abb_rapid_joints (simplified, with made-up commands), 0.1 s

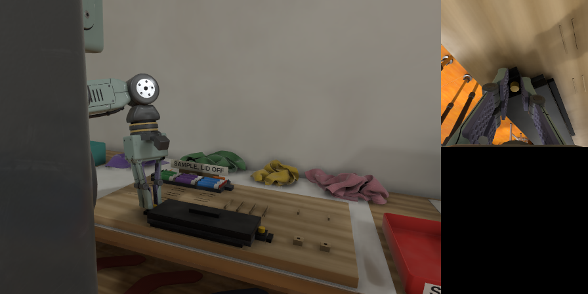R joints -71 89 81 108 75 98 84, 651 95 55, -12 -18 -98, 84 -54 0, 17. Torso joints 621. Base. Camera 66 -214 316, 95 25 -20, 26 -96 5
MoveAbsJ [-70.8,89.3,80.8,108.2,75.0,97.7,83.6], v10, fine, tool0;
g_MoveTo 17.3;
Set_torso [620.6];
Set_base [0.0,0.0,0.0];

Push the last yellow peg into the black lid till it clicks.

MoveAbsJ [-70.6,89.6,80.5,108.1,74.7,97.9,83.5], v20, fine, tool0;
Set_base [0.1,0.0,0.0];
